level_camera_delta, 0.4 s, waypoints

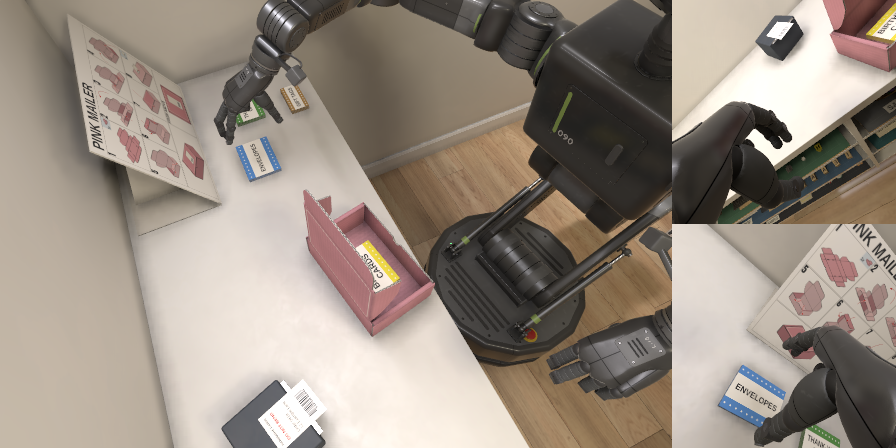R -204 649 617, -1 100 1, -91 0 -42, 96, tips 15 -10 124, 24 105 125, 6 104 125, -10 40 66, -21 39 60. L 321 637 129, 0 100 0, 94 0 34, 43, tips 15 -18 124, 23 -76 125, 7 -76 125, -10 -40 66, -22 -39 59. Base. Camera 781, -4 86 50, 100 5 0

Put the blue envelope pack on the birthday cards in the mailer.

R484567517499501500499t500499500i500500500m500501500r500500499l500500500 L500500500500500500501t500500500m500500500l500500500 B500500500
